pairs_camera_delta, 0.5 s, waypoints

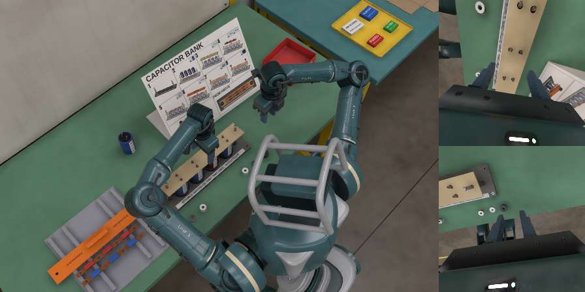R 162 -101 1494, 2 52 85, 70 -61 35, 33. L -55 22 1473, 0 53 85, -70 -61 38, 68. Base. Camera 1394, -1 -52 -85

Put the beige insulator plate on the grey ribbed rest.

L: position x=+0 y=+14 z=+23 | base forward=+0 left=+0 turn_left=+0.0
